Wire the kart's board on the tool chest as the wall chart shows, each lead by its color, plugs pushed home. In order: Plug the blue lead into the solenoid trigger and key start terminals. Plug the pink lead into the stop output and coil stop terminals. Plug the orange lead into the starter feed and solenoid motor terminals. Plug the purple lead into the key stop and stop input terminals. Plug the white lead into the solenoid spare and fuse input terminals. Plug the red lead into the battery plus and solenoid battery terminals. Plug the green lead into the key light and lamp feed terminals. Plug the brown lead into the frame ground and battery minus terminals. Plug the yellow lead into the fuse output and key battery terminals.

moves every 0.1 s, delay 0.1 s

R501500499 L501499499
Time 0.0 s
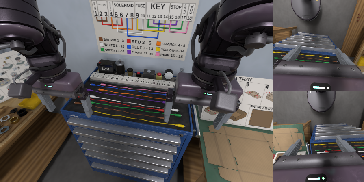C541 R537573298500600500402500517110e598504254 L454580312500600500402500517110e401503256 E510540

B503503500
B509509499
R499499500 L499500500 B518518498
R497500502 B528527497
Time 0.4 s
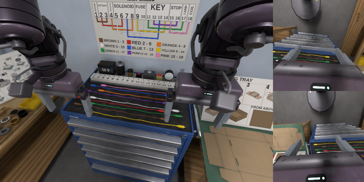C541 R537573299499600501402499517110e596504256 L454579313500600501402499517110e400503259 E510540

B535534496
B540539495
B543542495
B545543495
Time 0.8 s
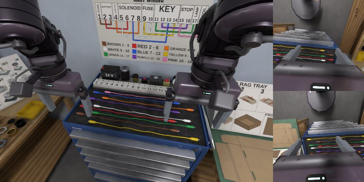C541 R537574298500600500402500517110e598504254 L454580312500600500402500517110e402503256 E510540

B544542495
B541539495
B536535496
B530529496
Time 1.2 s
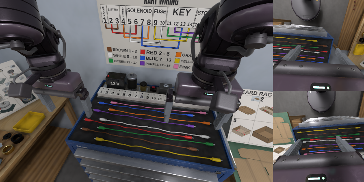C541 R537573297500600500402500517110e598504253 L454580311500600500402500517110e402503255 E510540

B522521497
B513513499
hold
hold
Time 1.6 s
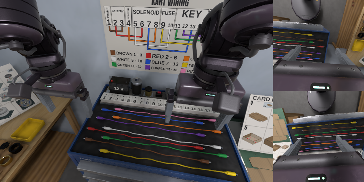C542 R538573297500600500402500517110e599504251 L454580311500600500402500517110e402502254 E510540

hold
hold
hold
hold
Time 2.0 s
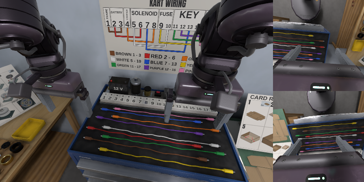C541 R537573298500600500402500517110e597504254 L454580312500600500402500517110e401503257 E510540

hold
hold
hold
hold
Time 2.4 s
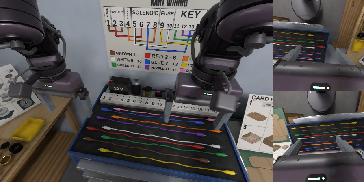C541 R537573298500600500402500517110e598504253 L454580312500600500402500517110e401503256 E510540

R501499499 L501498499
R500493500e499494502 L500493500e502492502
R500485499e499485501 L500485499e501484502
R500479498e499479501 L500479498e501479502
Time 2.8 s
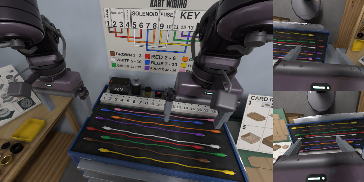C541 R537573298500600500402500517110e597504253 L454580312500600500402500517110e401502256 E510540

R501478497e499479501 L501478498e502478502
R501481498e500481502 L501481498e501480503
R501489499e500488502 L501488499e501487503
hold
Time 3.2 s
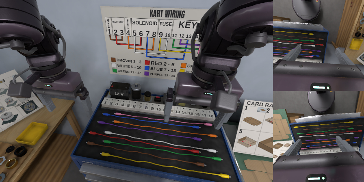C541 R537574298500600500402500517110e598504254 L454580312500600500402500517110e401503257 E510540

hold
hold
hold
hold
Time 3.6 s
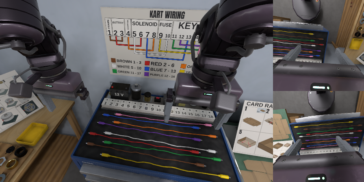C541 R537574298500600500402500517110e598504254 L454580312500600500402500517110e401503256 E510540

E493504
E477513
R501499499 E461522
E459523
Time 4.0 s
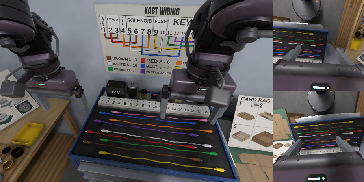C544 R531572301500600500400500510110e595503261 L447579308500600500400500510110e399502249 E506543

hold
hold
hold
hold
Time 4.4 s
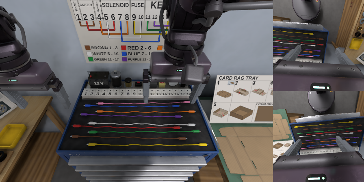C547 R524571303500600500400500500110e591502270 L439577303500600500400500500110e397500239 E500546

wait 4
L500499498
L498498499501501499500
L496498501501502498500
L494498501501503498500
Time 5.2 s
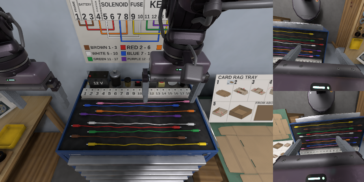C547 R524571303500600500400500500110e591502270 L439577303501600501400501501110e396501238 E500546

L492497502502503497500
L490496503503504496500
L488496503503506495500
L486497503503506495500e491508490
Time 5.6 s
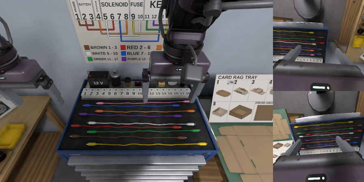C547 R524571303500600500400500500110e591502270 L435576305506600503400506506110e393503236 E500546

L485498503504507495500e490510489
L485499503505509494500e488514489
L484500503506510493500e486517490
L483501504506511493500e486518490
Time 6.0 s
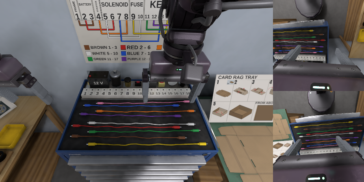C547 R524571303500600500400500500110e591502270 L427576307517598509403515520110e386511229 E500546

L484504503507512493500
L485506503508513493500
L487508504509515493500
L490511504509517492500
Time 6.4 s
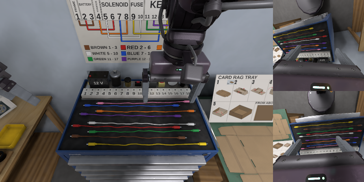C547 R524571303500600500400500500110e591502270 L421577309529595514410522538110e381519225 E500546

L492514504510518492500
L496517505511519493500e487534502
L501520506513521493500e489535506
L505522507514523493500e491535509
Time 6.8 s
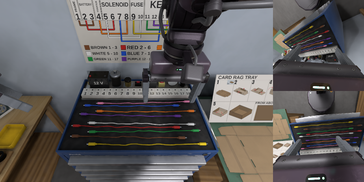C547 R524571303500600500400500500110e592502270 L417584311545588518427524564110e376533224 E500546

L510523508515524494500e492536512
L516524509515525495500e494536519
L523524509516527495500e497534523
L528524509518528495500e499533526
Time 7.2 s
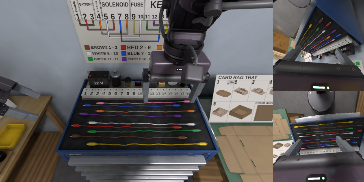C547 R524571303500600500400500500110e592502270 L422596316562577516463510592110e372552232 E500546

L531523510519529496500e502536530
L535523509520531497500e504526533
L539521509521532498500e507518536
L542520507522534499500e510516540
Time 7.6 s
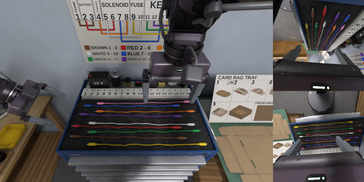C547 R524571303500600500400500500110e592502270 L436606321571570506507484598110e374563244 E500546

L543519505521534500500e514515541
L541518504521535500500e517509541
L538517502522535500500e517502541
L535516501522535501500e519497539
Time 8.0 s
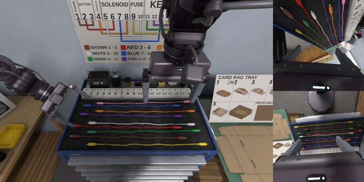C547 R524571303500600500400500500110e592502270 L452614324572569492549458576110e379567258 E500546

L531515500521536503500e523494539
L527514500521536504500e524488538
L522513501520535504500e524484534
L516512502519535505500e525481532
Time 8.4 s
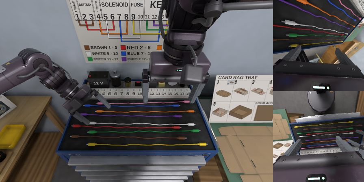C547 R524571303500600500400500500110e591502270 L466622324558578477581444515110e390562277 E500546

L509511503518535506500e526479528
L503509505516535507500e527477527
L498507507515533508500e527475522
L494505509514532509500e528475519
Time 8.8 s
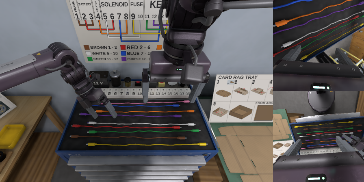C547 R524571303500600500400500500110e591502270 L469627326540588473580452464110e398554286 E500546

L489502511512531510500e528474516
L484500514510529510500e528472513
L479498516509526511500e526475510
L474496518508524512500e523478507
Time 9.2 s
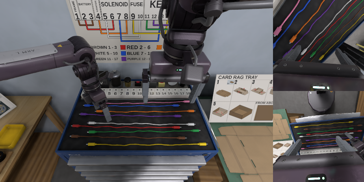C547 R524571303500600500400500500110e591502270 L463628333511597478554475420110e411540293 E500546

L471494517507522513500e521480505
L471491517506520512500e519481503
L472489517505518512500e518482502
L473487516504516512500e517484501
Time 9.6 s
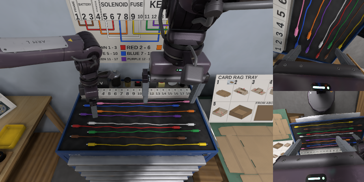C547 R524571303500600500400500500110e591502270 L451625341487598488528492404110e418531294 E500546

L476486514503514511500e516487501
L479486512502511509500e514489500
L482486511502509508500e513491501
L484487509501508507500e511493501
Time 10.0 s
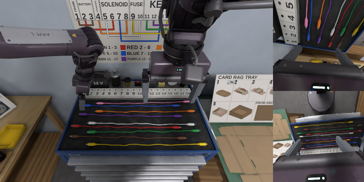C547 R524571303500600500400500500110e591501270 L440619348471595496509499400110e423525293 E500546

L488490506501506506500e509495501
L492493504501504504500e507497501
L495495501500502502500
L498497500500501501500
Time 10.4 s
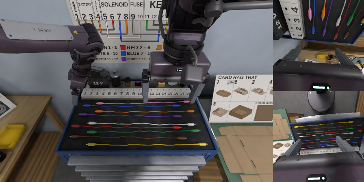C547 R524571303500600500400500500110e591502270 L435616351463593500501500400110e425523293 E500546

hold
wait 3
L500499498
L500499497
hold
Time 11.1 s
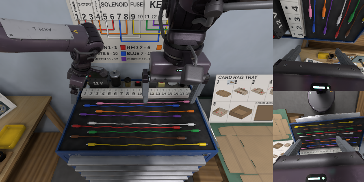C547 R524571303500600500400500500110e591502270 L435615351463593500500500400110e425523293 E500546

hold
R500500499500477500500e494487485 L500499498
R500500499500455500500e492480477
R500498497500447500500
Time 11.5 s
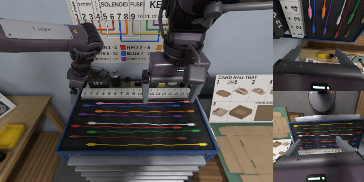C547 R524571303500600500403500476110e589497264 L435615351463593500500500400110e425522292 E500546

R500499497500447500500e496493491
R501500499500447500500
R501500500500446500500
R500500500500446501500
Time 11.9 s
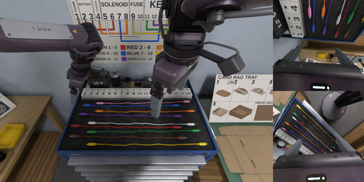C547 R524571303500600500451500413110e588494261 L435615351463593500500500400110e425522293 E500546

R500499499500447501500
R501499498500447500500e498498500
R500499498501446500500
R500500498500446500500
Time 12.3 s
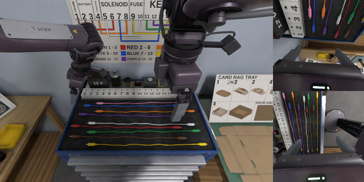C547 R524571303500600500520500402110e588493259 L435615351463593500500500400110e425522292 E500546

R500500498500447500500e497499500
R500499499500447500500e500503505
R500499499500447500500
R501500499500447500500e499501503
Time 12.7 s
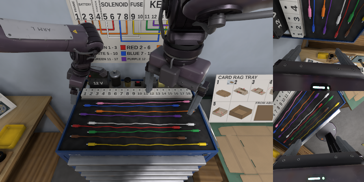C547 R524571303500600500590500457110e587493258 L435615351463593500500500400110e425523293 E500546

R502502501500449500500
R508514513499462499500 L501501500
R515526526498476498500e492509523 L501504503
R518533532496482497500e490512530 L500507504
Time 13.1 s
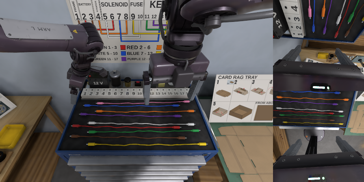C547 R526575308502600499598499521110e586495264 L435616352463593500500500400110e426523294 E500546

R519534533496483496485 L500507505500500500485
R519533531498483496500 L500507503
R518532529498484496469e487516528 L500506501500500500469
R518532527498484496500e485519529 L500506501
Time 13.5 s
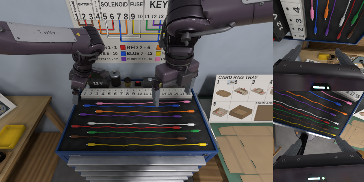C547 R534590321508600494589495546110e580500274 L435619353463593499500500400099e427525294 E500546

R517533528498483496460e483520527 L501508502501500500472
R517532529498483496462e485523528 L501509503
R516532528497483497461e486525527 L500508503500500500484
R515531526497483497500e484524524 L500509502
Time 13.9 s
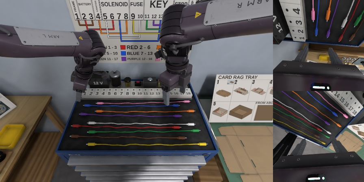C547 R542605335516598493574493567066e574509285 L435623355463593500500500400057e428528296 E500546

R515530524498483496475e484526522 L500509501500500500484
R514528522498484496500e485527521 L500509501
R512527520497484496484e485528519 L500509501500500500483
R511526519497483496500e484527517 L500510501
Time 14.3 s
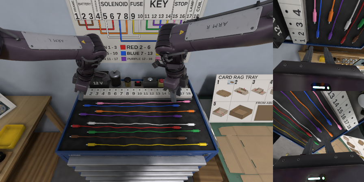C547 R548618346523597493554493584027e568520293 L435627356463593500500500400027e429531297 E500546

R511525518497483497500e486527515 L500510501
R509523516498483497500e486524512 L500511501
R509522513498483496500e486523510 L500511501
R507520510497483496500e488524509 L500510499
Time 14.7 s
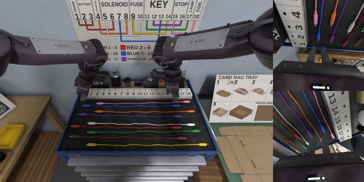C547 R552630354530595495530496595019e563529298 L435633357463593499501500400018e431534298 E500546

R506518507497483496500e491523508 L500510499
R504515505498484496500e493519506 L501511499
R503513503498485497500e494517505 L501511499
R502508500498490498500
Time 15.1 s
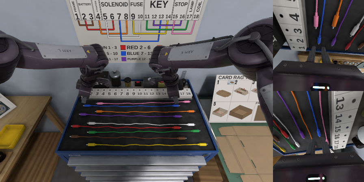C547 R554638358537593499505499600019e561537301 L435638358463593499501500400018e432538299 E500546

L500501498
hold
hold
hold
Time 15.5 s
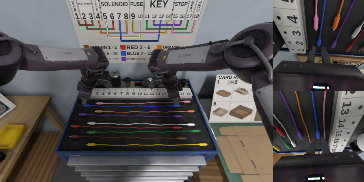C547 R555639358538593500499500600018e561537301 L435639358463593500501500400018e431538300 E500546

R501499499
hold
R501498498
R501498497
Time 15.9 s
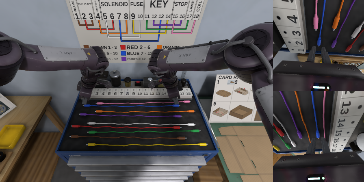C547 R555639358538593500500500600018e561537301 L435639358463593500501500400018e431538299 E500546

hold
hold
hold
R503509498 L502508498
R505518497e501518504 L503516498
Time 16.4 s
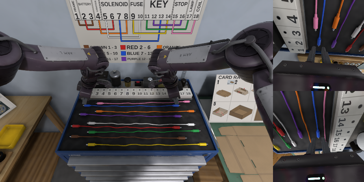C547 R555639358538593500500500600018e561538301 L435639358463593500501500400018e432538300 E500546

R504518498e502520504 L502517498500501500500
R503513499e500516503 L501512499
R501509498 L500509498
R500506498 L500506498
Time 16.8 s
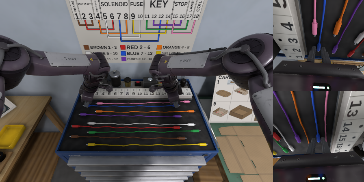C547 R556646357538593500500500600018e563543302 L436646357463593500500500400018e432542300 E500546

R500504498 L500504498e501511502
R500503498 L500503498e500512502
Le503508502
hold
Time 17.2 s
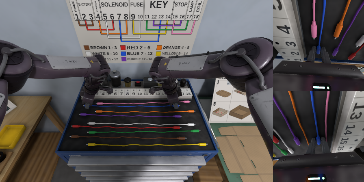C547 R556648358538593500500500600018e562544303 L436648358463593500500500400018e432545301 E500546

hold
R500502498500500500482 L499501498500500500482
hold
hold
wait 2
